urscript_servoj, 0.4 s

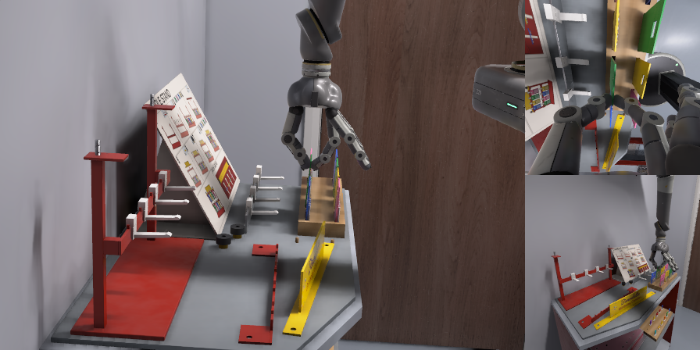R joints 23 45 -30 115 34 39 98, 380 -346 143, 1 5 -100, -97 23 0, 0, tips 0 -12 175, 30 112 167, 0 9 177, -30 113 167. Torso joints 923. Base. Camera 775 1270 564, -17 -95 -27, -99 17 4
servoj([0.4072, 0.7772, -0.5199, 2.0129, 0.5909, 0.6889, 1.7167])
rq_move(255)
set_thumb([0.000, -0.012, 0.175])
set_index([0.030, 0.112, 0.167])
set_middle([0.000, 0.009, 0.177])
set_ring([-0.030, 0.113, 0.167])
set_torso([0.923])
set_base([0.000, 0.000, 0.0000])

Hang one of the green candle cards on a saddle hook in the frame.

servoj([0.3898, 0.7527, -0.5427, 2.0171, 0.5614, 0.7178, 1.7282])
set_thumb([0.000, -0.003, 0.172])
set_index([0.030, 0.099, 0.175])
set_middle([0.000, -0.004, 0.172])
set_ring([-0.030, 0.099, 0.174])
set_base([0.000, 0.000, -0.0001])
